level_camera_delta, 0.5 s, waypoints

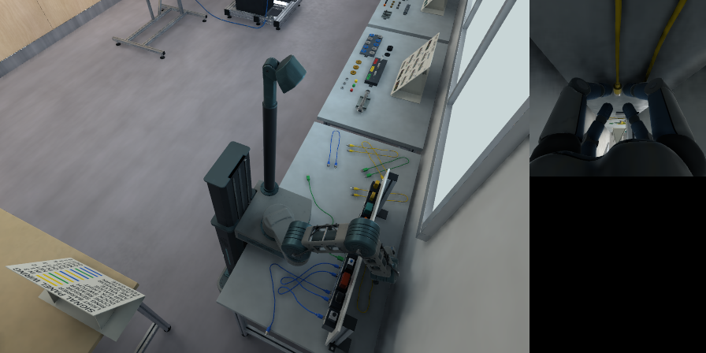R 504 1357 567, 22 80 55, -44 -42 79, 33, tips 0 -26 157, 25 0 157, 0 26 157, -26 0 157. Base. Camera 1385, -1 81 59, 100 1 0

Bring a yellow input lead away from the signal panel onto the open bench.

R498505497500500500488t500506500i492500498m500492498r508500498 B500500500
